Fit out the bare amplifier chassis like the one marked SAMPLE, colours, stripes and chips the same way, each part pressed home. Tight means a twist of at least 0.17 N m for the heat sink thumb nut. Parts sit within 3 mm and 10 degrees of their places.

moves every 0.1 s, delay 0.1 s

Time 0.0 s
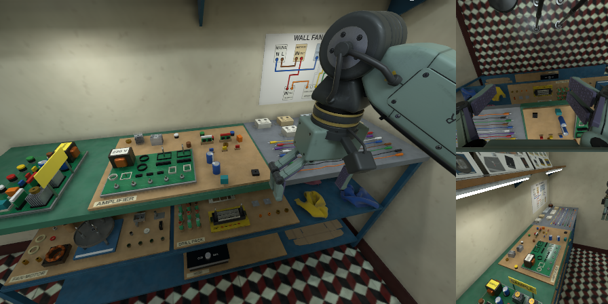C536 R540568313500600500401500489120e582546243 E493536

hold
B504500501
B513501503
B526502506
B540502509
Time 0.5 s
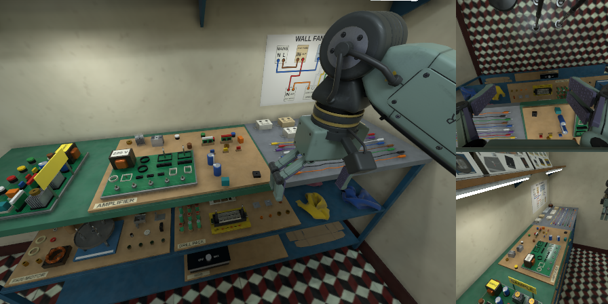C536 R540568313500600500401500489120e582546242 E493536

B550503511
B557503513
B562504514
B564504515
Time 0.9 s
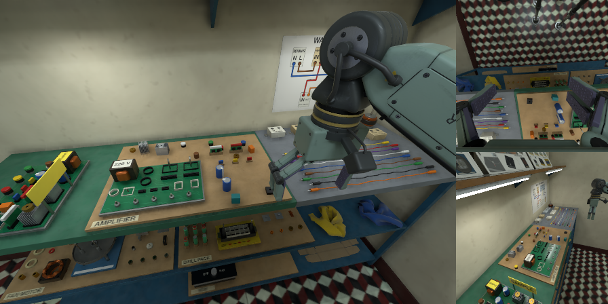C536 R540568313500600500401500489120e583546239 E493536

B560504514
B555504512
B548503511
B538502509
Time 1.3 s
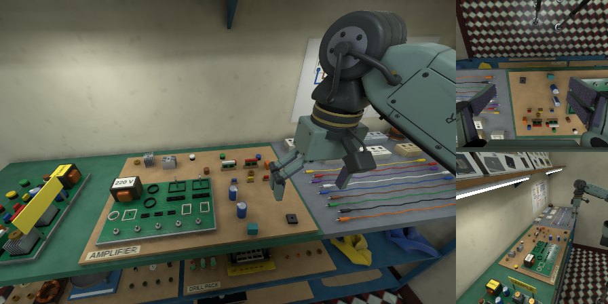C536 R540568313500600500401500489120e583546240 E493536

B527501506
B514501503
hold
hold
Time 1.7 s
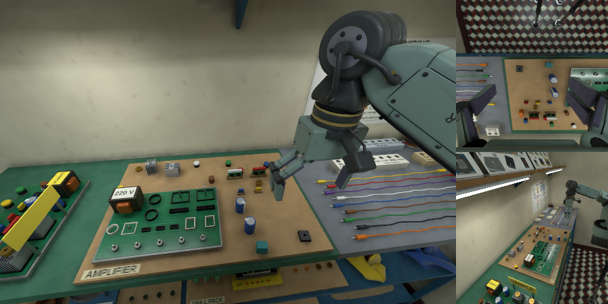C536 R540568312500600500401500489120e582546242 E493536

hold
hold
hold
hold
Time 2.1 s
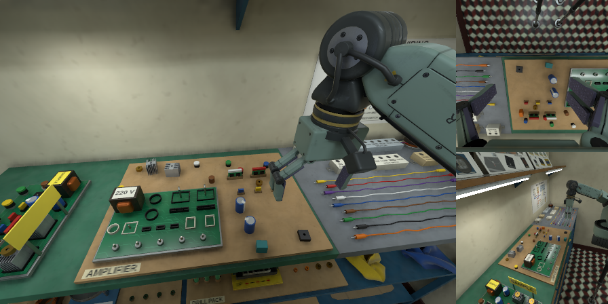C536 R540568313500600500401500489120e582546243 E493536

E503500
E517503
E536506
E545508
E536506
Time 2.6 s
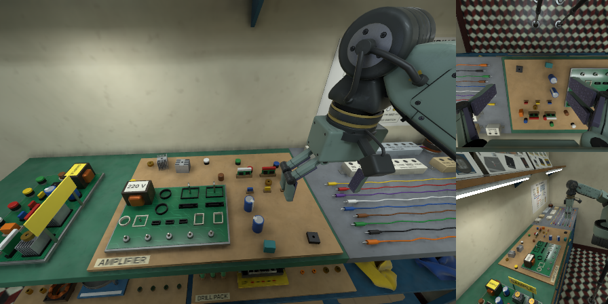C537 R547568309500600500400500497120e583546236 E498537

hold
hold
hold
hold
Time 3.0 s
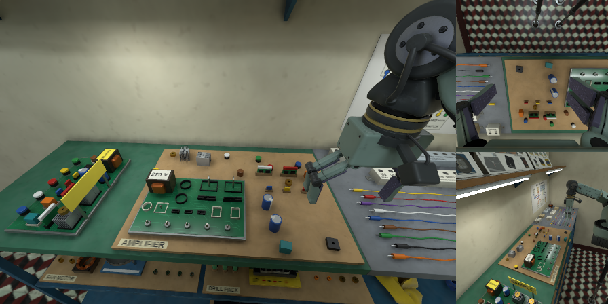C538 R555567304500600500400500507120e583546228 E504538

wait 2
R498500500500500500460
R496500500500501500460
R493502500500502500460
R490506501500503500460
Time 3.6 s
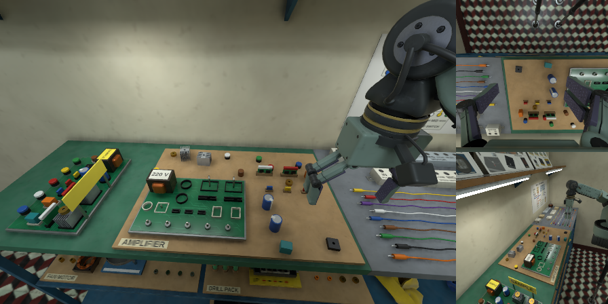C538 R554568304500600500400500508110e583545228 E504538

R486517501500504500460
R482529501500504500460e501504498
R480539501500505500460e502506498
R479544501500505500465e504509500
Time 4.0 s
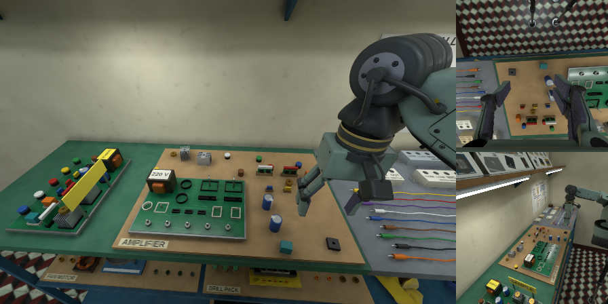C538 R547577305500600500401500514074e583546228 E504538

R480546500500505501500e505511501
R484546501501504501500e505512502
R488545500501503501500e504513503
R491542500500502500500
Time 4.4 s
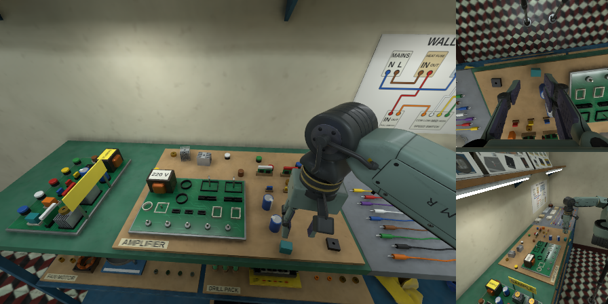C538 R539597305500600500402500521044e585550229 E504538

R495532500
R498519500
R499509500
hold
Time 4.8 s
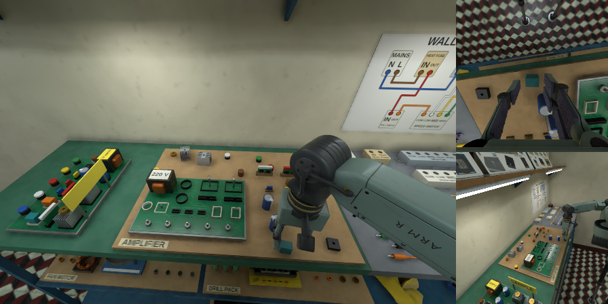C538 R537609305500600499402500522044e587554230 E504538

hold
hold
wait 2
R501504500500501500500
R501509500500502500500
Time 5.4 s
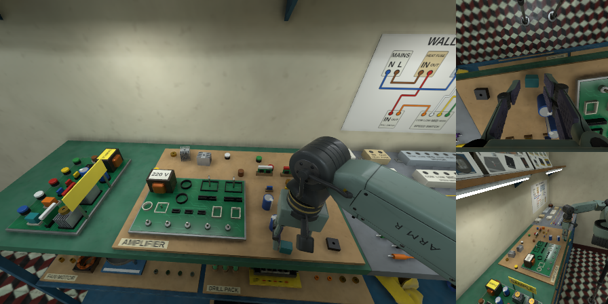C538 R537610305500600500403500522044e587555230 E504538

R500511500
R500511500500500500473
R500508500501500500500
R500504500
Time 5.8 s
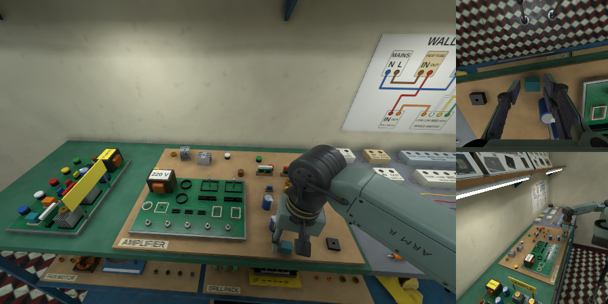C538 R537614305500600500403500524041e588556230 E504538

hold
hold
hold
R500493500
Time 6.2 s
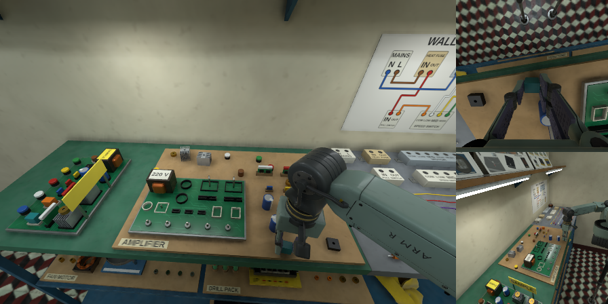C538 R537615305500600500403500524027e588557230 E504538

R499485501500501500500
R496476503500505500500
R492471506499511500500e494475508
R482477514499524500500e493471522
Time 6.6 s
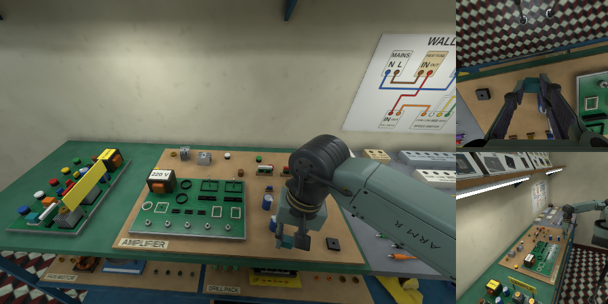C538 R536607306500600501404500529027e587554231 E504538

R471488522500537501500e499487542
R465496527500544501500e499491552
R465499528501546500500e498498556
R463499528501548500500e496505559
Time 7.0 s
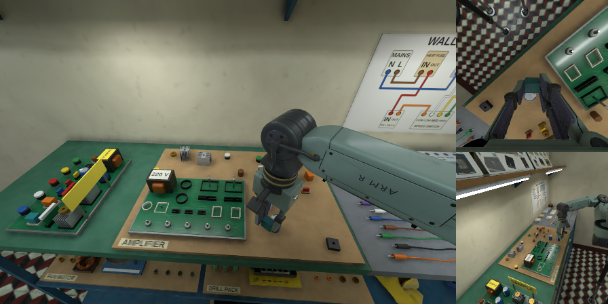C538 R524602316500600499434501575027e585545246 E504538

R462501529501549501500e492507559
R467506526501543501500e489506551
R475510519501533500500e492513540
R485512511501520500500e497515525
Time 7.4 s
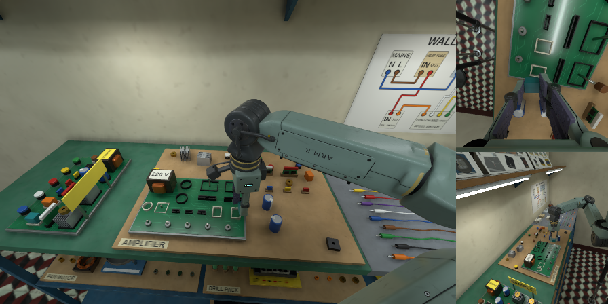C538 R509604327500600500494500600027e582547271 E504538

R494512504500508501500
R499508501500503501500
hold
hold
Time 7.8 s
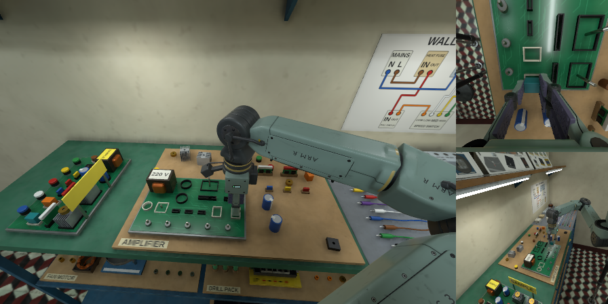C538 R506608329500600500507500600027e581551278 E504538

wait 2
R500501500
R500502500500499500500
R500503500
R500504500
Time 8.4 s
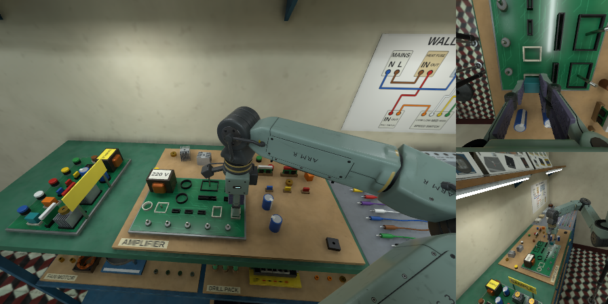C538 R506608329500600500506500600027e581551278 E504538

R500505500
R500505500
R500507500
R500509500
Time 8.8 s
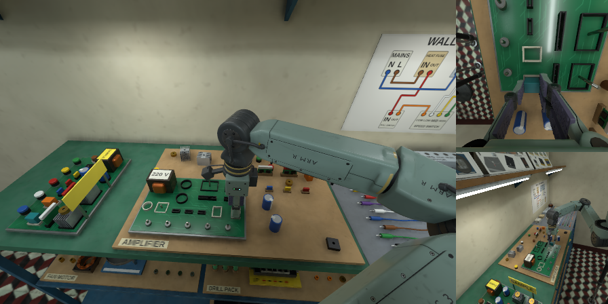C538 R506609329500600500506500600027e581552278 E504538

R500510500
R500511500
R500509500
R500510500
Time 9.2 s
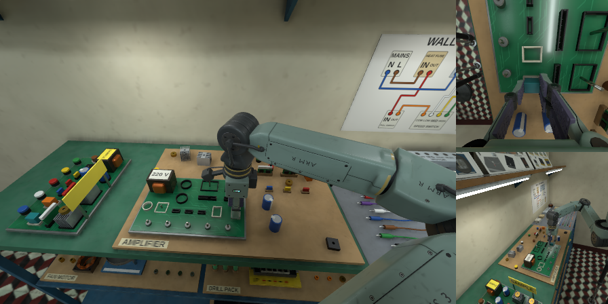C538 R506611329500600500506500600027e581553279 E504538

hold
R500509500
R500504500
R500500500
R500498500
hold
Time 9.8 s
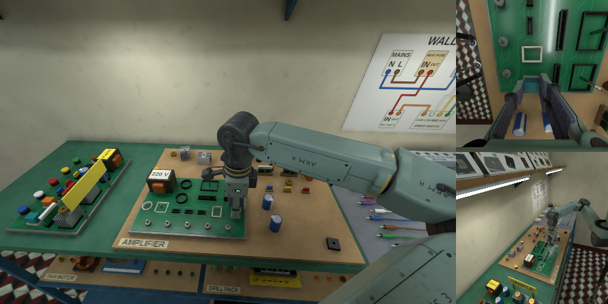C538 R506611329500600500506500600027e581552278 E504538

hold
R500499500500500500510
hold
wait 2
R500495500
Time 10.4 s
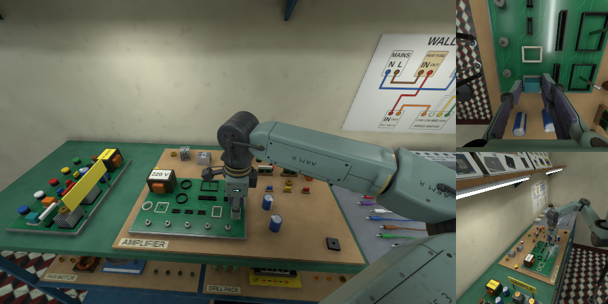C538 R506610329500600500506500600037e581552279 E504538

R500487500
R503482501500500500507
R507481504
R518486510500499500500
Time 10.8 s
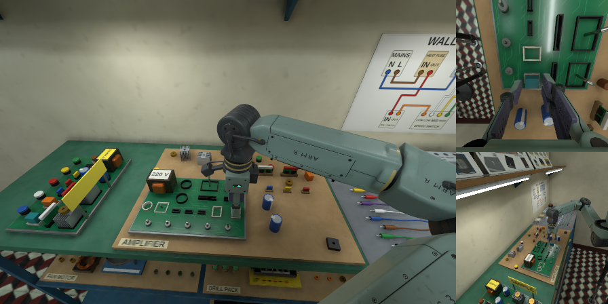C538 R507606329500600500506500600039e581551278 E504538

R532494519500497500500
R545499526500496500500
R553501530500495500500
R557501533500495499500
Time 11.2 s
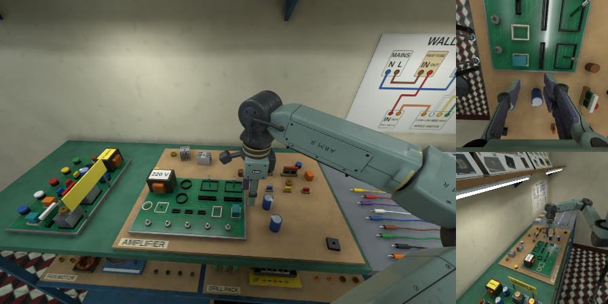C538 R520602337499600500503500600044e583553274 E504538

R560501534500495499500
R557500534501495499500
R558500534501495499500
R556500533501495499500
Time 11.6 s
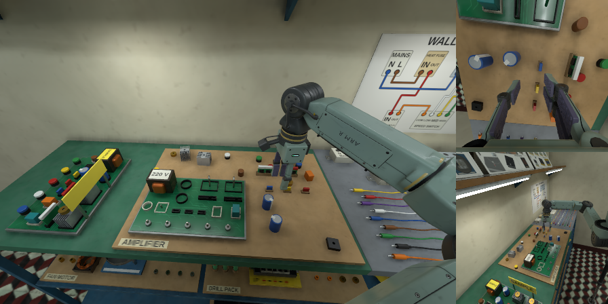C538 R545602351499600500495500600044e585559272 E504538

R555501532500495499500
R548505528501495499500
R535512521
R520516512501498498500
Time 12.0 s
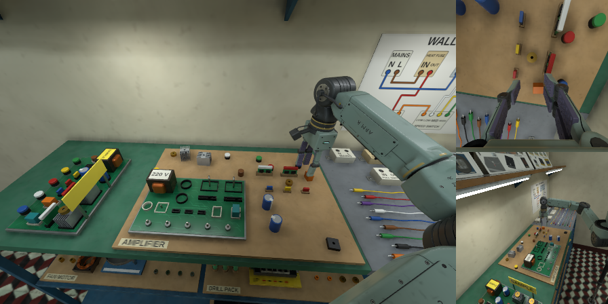C538 R568603364499600499488501599044e584561278 E504538

R508517506
R502513502
hold
hold
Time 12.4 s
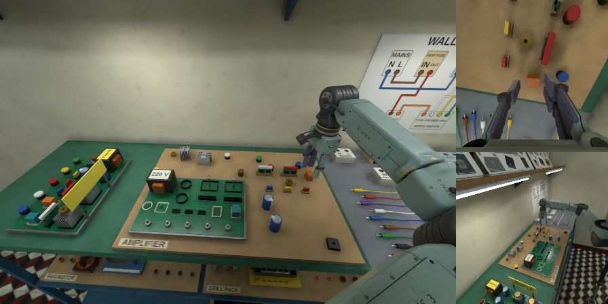C538 R573609367500600500486500599044e584564279 E504538

hold
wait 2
R500501501
R500502502500501500500
R500505502
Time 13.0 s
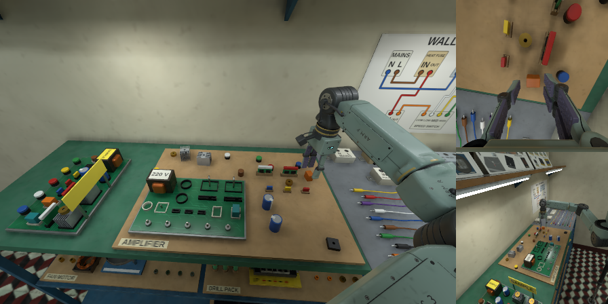C538 R573609367500600500486500599044e584564279 E504538

R500508502
R500510501
R500510500500500500472
R500508500
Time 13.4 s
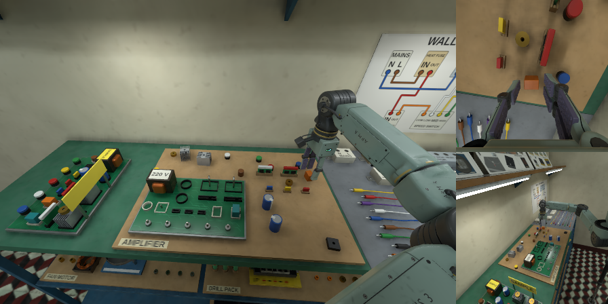C538 R573613368500600500487500599044e584566280 E504538

R500504500
hold
hold
hold
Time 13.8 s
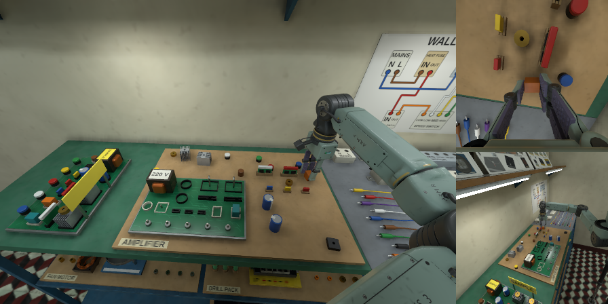C538 R573615368500600500487500599028e585567279 E504538

R500493500
R499483500
R496470498
R491463495500501500500
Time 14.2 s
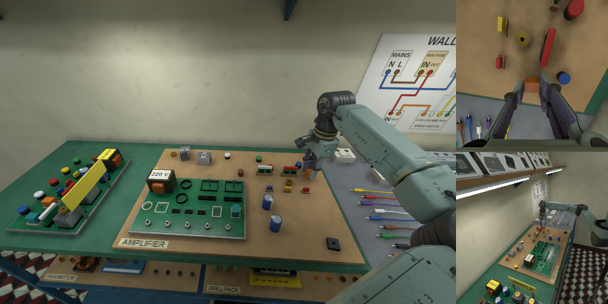C538 R573611368500600500487500599027e584565280 E504538

R478470490500502500500e496472492
R465482484499502500500e497473489
R454493478499503500500e500485488
R446498474500504501500e501491490
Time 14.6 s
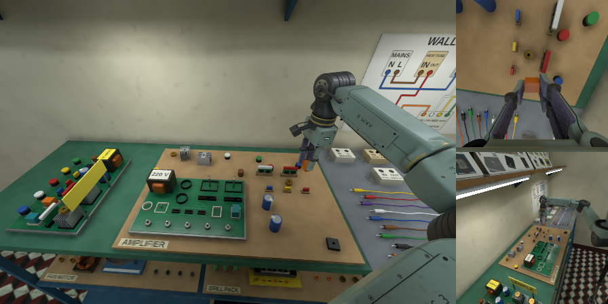C538 R564599364501600500489500599027e583555277 E504538

R443501472500504501500
R441500472499504501500
R441500472499504501500e497498505
R441500472499504502500e496499508
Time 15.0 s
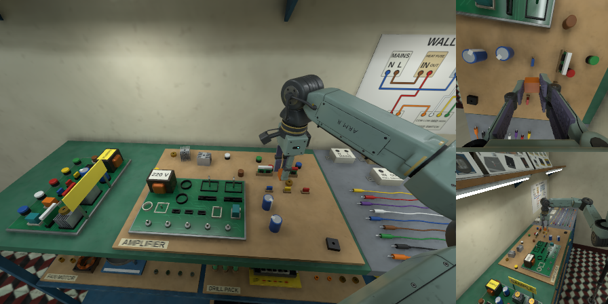C538 R540599353501600501495499600027e583551274 E504538

R442501472499504501500
R442500473500504501500
R442501473500504501500
R445504474499504501500e487495524
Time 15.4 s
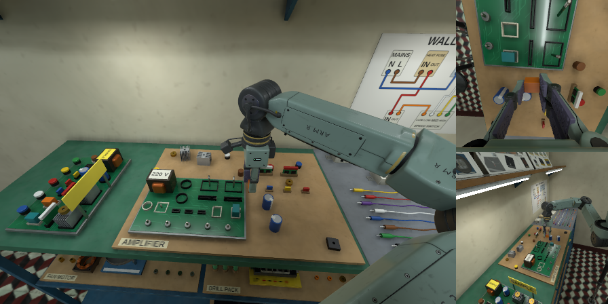C538 R515598340501600501501499600027e579547278 E504538

R454512479499503501500e490507527
R464519484500502501500e493518528
R480519491500502501500e497519519
R491516496
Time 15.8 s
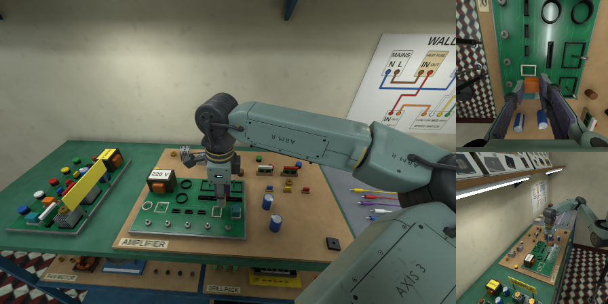C538 R495603331501600500506500600027e574548289 E504538

R497509499
hold
hold
hold
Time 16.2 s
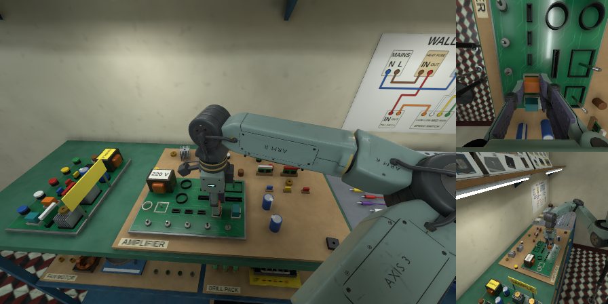C538 R493607330500600500507500600027e574551291 E504538

hold
R500501500
hold
R500503499
R500505499
R501505500
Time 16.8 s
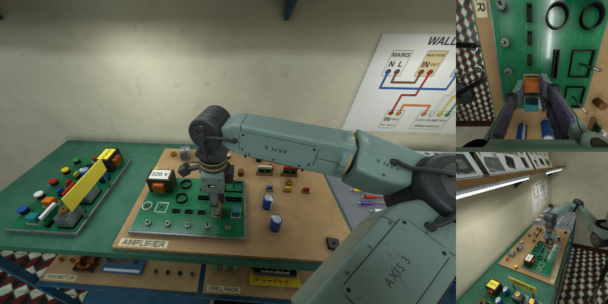C538 R493608330500600500507500600027e574552291 E504538

R500505500
R500507500
R500509500
R500511500
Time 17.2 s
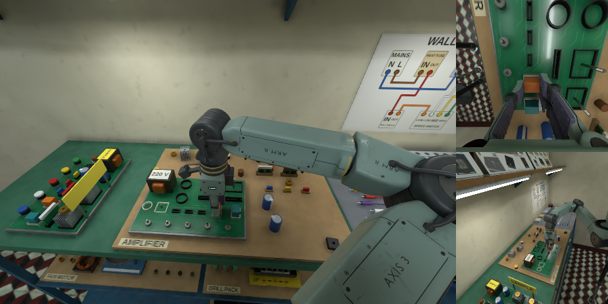C538 R493610330500600500507500600027e574552292 E504538

R500511500
R500509500
R500510500
hold
hold
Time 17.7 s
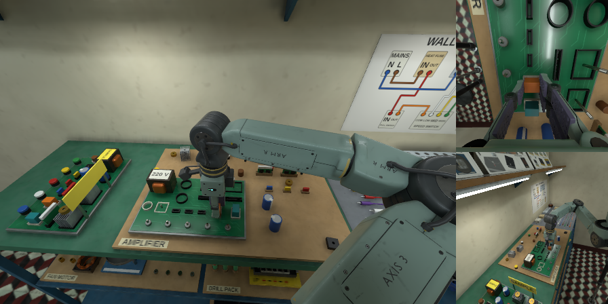C538 R493611330500600500507500600027e574553292 E504538

R500505500
R500500500
R500499500
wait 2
R500499500500500500510
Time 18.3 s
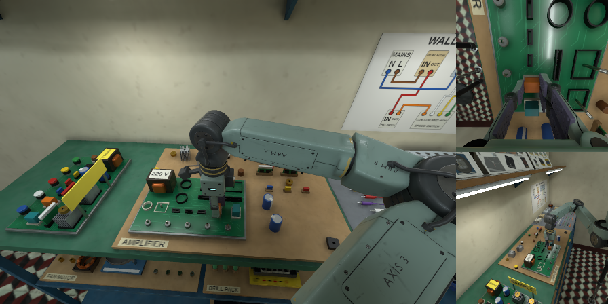C538 R493610330500600500507500600027e574552292 E504538

hold
hold
hold
R500496500
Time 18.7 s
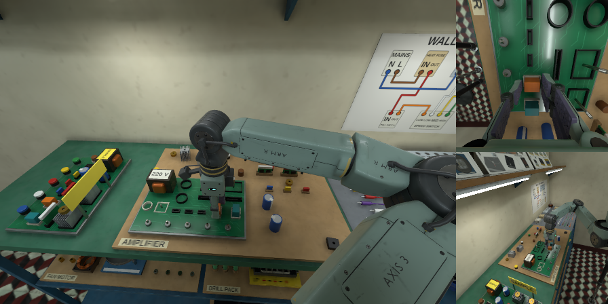C538 R493610330500600500507500600037e574552292 E504538

R500487500
R503482501500500500486
R507481503
R517486509
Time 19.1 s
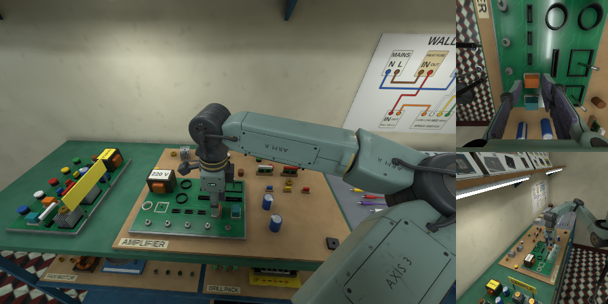C538 R493606330500600500507500600037e574551291 E504538

R530494518
R544500525
R553500529
R558500531
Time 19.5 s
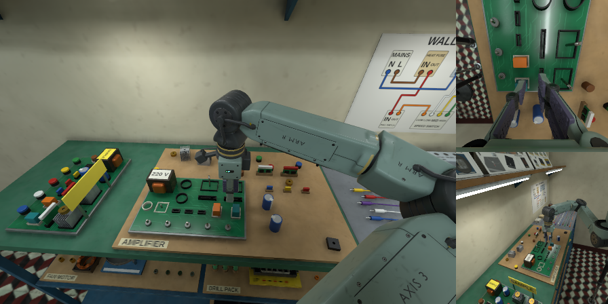C538 R505602337500600500507500600023e578553285 E504538

R557501532
R549507528
R538516521
R525521514
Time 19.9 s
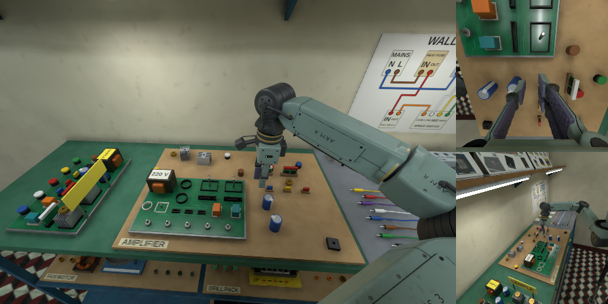C538 R529603350499600500507501600023e583558279 E504538

R512520507
R503513502
hold
R500501500
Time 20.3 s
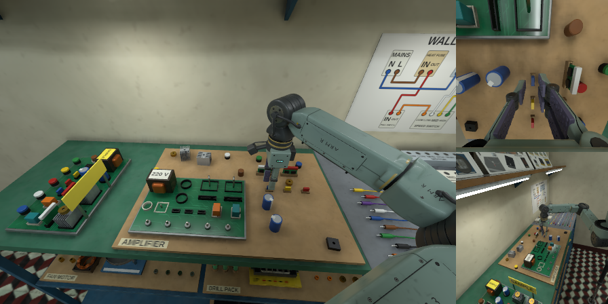C538 R536611354500600500507500600023e584563279 E504538

hold
hold
hold
R500503501
R500506502
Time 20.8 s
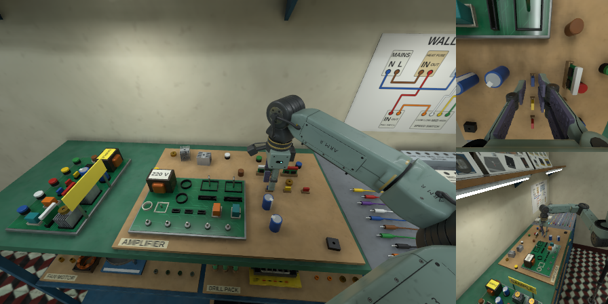C538 R536611354500600500507500600023e584563278 E504538

R500508502
R500508500500500500477
R499506499
R500504500
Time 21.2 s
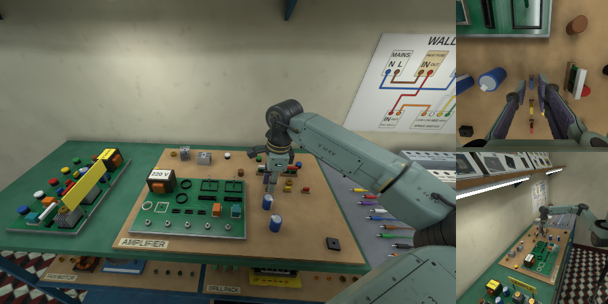C538 R536614354500600500507500600020e584564279 E504538

hold
hold
hold
R500492500
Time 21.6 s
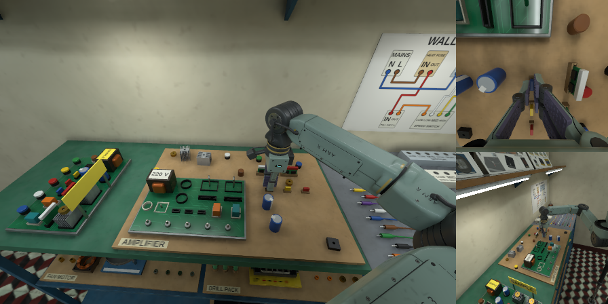C538 R536615354500600500507500600006e584565279 E504538

R499483500
R493472497
R484465493
R471471486
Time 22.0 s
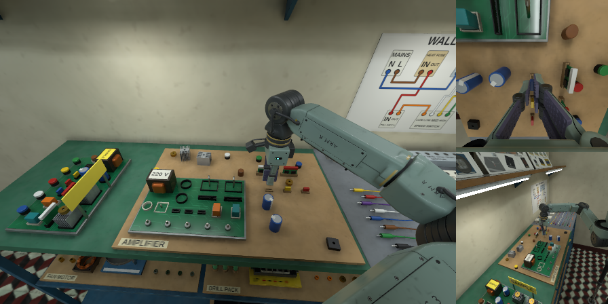C538 R534606353500600500507500600006e584561279 E504538

R458482481
R449492477
R445498475
R442501473
